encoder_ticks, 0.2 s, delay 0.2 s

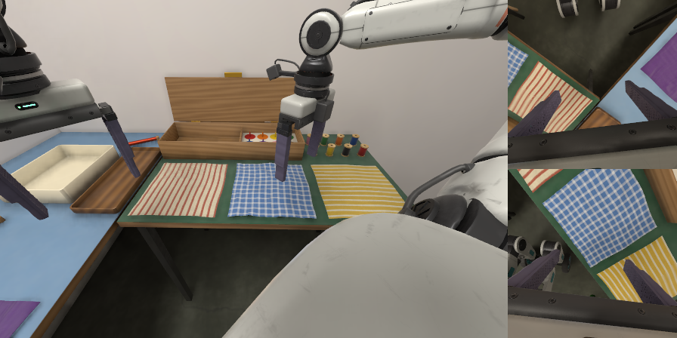R joints 14 126 -7 120 125 -81 21, 310 -403 160, 0 0 -100, 0 -100 0, 128. L joints 113 -1 -90 56 -70 102 -120, 500 -29 203, 0 0 -100, 0 100 0, 128. Torso joints 210. Base. Head -46 38. Camera 130 -62 431, 55 -56 -62, -72 -70 0
2209,3482,1973,3417,3472,1127,2284,128,3331,2032,1020,2687,1248,3205,679,128,210,0,0,2048,1528,2485

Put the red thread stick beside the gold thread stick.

2211,3482,1972,3418,3472,1126,2284,128,3332,2032,1021,2688,1248,3205,680,128,210,122,0,2049,1528,2485
